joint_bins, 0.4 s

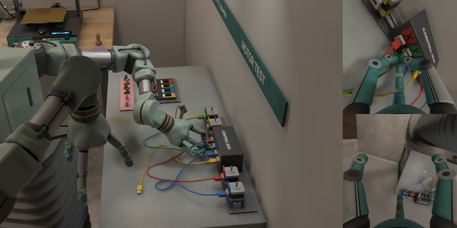R joints 113 51 -78 117 -116 139 109, 381 -245 296, 0 0 -100, 0 100 0, 142, tips 0 -82 147, 71 41 147, -71 41 147. L joints 75 38 -96 113 54 -101 -52, 603 196 43, 75 17 -64, 63 14 77, 6, tips 0 10 146, 10 -7 146, -9 -6 145. Torso joints 366. Base. Camera 650 -931 914, -11 83 -55, 99 13 -1

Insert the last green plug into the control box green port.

128 128 128 127 128 128 128 255 128 128 128 128 128 128 128 128 128 131 128 129 122 129 134 121 0 128 128 128 128 128 128 128 128 128 128 128 128 128
